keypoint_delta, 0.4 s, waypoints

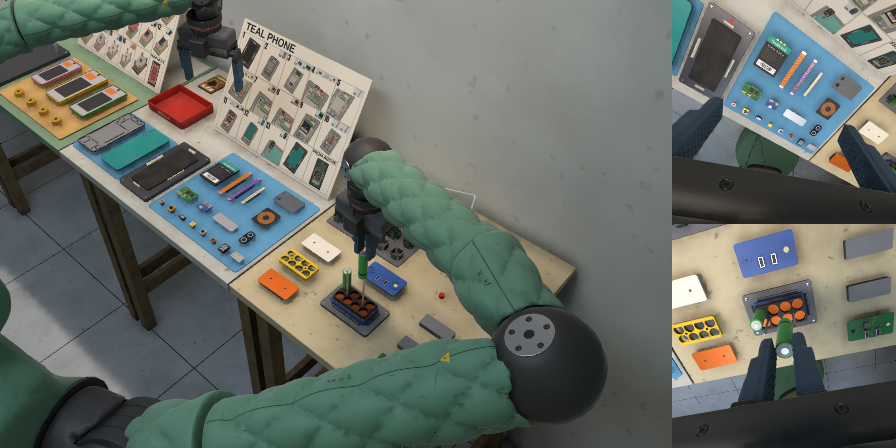R 53 906 833, 0 100 0, 74 0 -68, 17. L -262 786 1217, 0 100 0, 93 0 -37, 110. Camera 1882, 0 71 70, 100 0 0

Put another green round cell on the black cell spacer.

R501543500504499495495499504 L500500500500500501500501501
